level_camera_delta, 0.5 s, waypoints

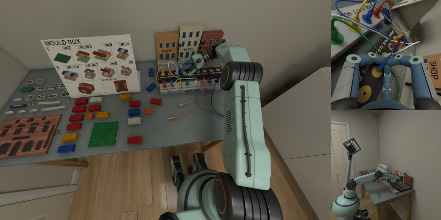R 102 500 584, -85 50 -16, -32 -24 92, 6, tips 0 -13 132, 6 7 130, -6 8 131. Base. Camera 552, 0 87 50, 100 0 0

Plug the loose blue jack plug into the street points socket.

R511501506493504492494t500511493i492492492m509490492 B500500500
